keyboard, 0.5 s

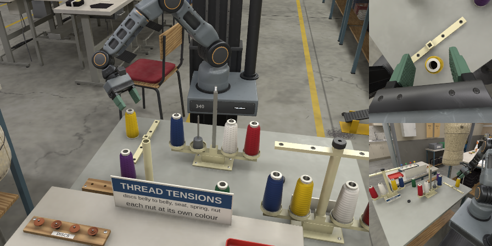R -218 632 1155, 52 70 -49, -69 0 -73, 62. Camera 1566, -1 53 85, 100 2 0

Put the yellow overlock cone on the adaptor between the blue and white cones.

> f24
